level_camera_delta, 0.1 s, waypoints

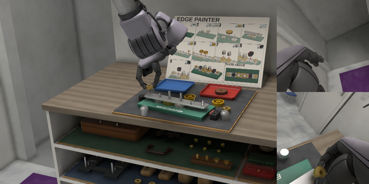R 8 511 1395, 0 100 0, -100 0 9, 19, tips 15 29 124, 22 65 125, 5 61 125, -12 43 56, -28 40 51. L -717 369 1671, 0 100 0, -11 0 -99, 96, tips 15 12 123, 26 -105 124, 5 -106 125, -16 -106 122, -40 -102 103. Base. Camera 599, -2 36 93, 100 7 0

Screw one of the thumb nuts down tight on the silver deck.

R500500500500500500486t501513497i500494499m500492497r500500500l500500500 L500500500 B500500500
